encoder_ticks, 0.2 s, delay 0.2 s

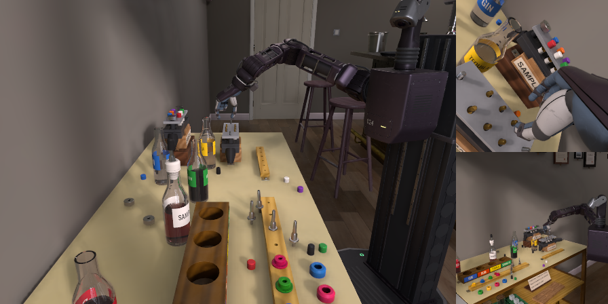R joints 126 49 -127 99 73 -65 58, 564 -273 960, -3 -19 -98, 99 -17 0, 24, tips 13 14 104, 13 64 106, 5 37 62, -8 34 56, -18 33 50. Torso joints 550. Base. Camera 870 830 1245, -26 -90 -35, -96 28 -1
3482,2611,604,3175,2884,1304,2708,24,13,14,104,13,64,106,5,37,62,-8,34,56,-18,33,50,550,0,0,2048

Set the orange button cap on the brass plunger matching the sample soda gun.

3388,2668,683,2939,3093,1447,2217,16,13,20,104,13,56,104,5,37,61,-8,34,55,-17,33,50,550,0,0,2048
